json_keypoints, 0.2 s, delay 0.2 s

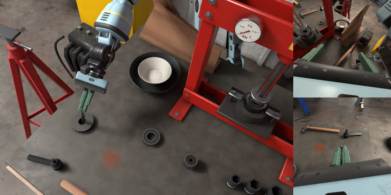R 578 -826 144, 72 -47 -52, -43 -88 20, 5. L 436 21 326, -9 -82 -57, -98 19 -11, 110. Camera 1072 -698 947, -52 11 -84, 18 98 1
{"right": {"points": [492.0, -770.0, 206.2, 583.3, -815.0, 141.3, 572.6, -836.9, 146.2]}, "left": {"points": [447.0, 118.9, 393.3, 372.4, 32.8, 318.2, 499.2, 8.3, 332.8]}}

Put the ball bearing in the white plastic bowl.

{"right": {"points": [496.1, -755.8, 206.7, 586.4, -802.7, 142.3, 577.6, -820.7, 146.3]}, "left": {"points": [447.1, 119.1, 393.3, 372.5, 32.9, 318.2, 499.4, 8.5, 332.8]}}
